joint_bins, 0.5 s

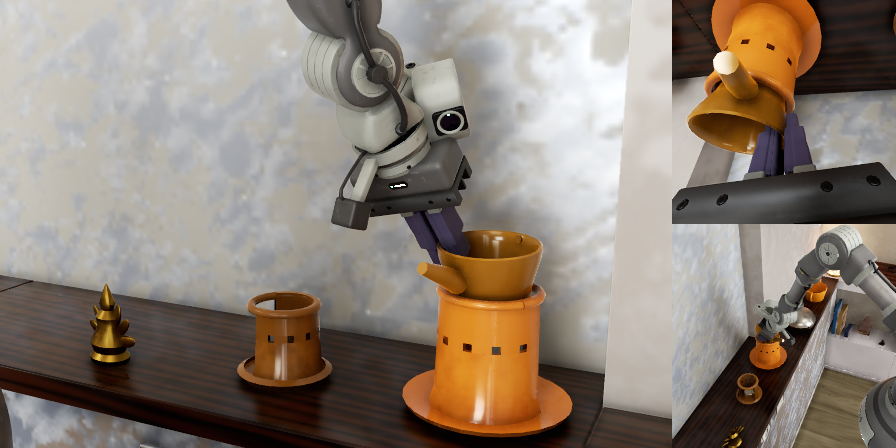R joints 37 53 2 103 19 -12 -38, 521 -369 952, 44 -38 -81, 38 90 -22, 9. Torso joints 250. Camera -305 -379 1152, 97 14 -21, 15 -99 0

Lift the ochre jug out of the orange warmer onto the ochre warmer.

124 116 123 132 130 137 129 0 128
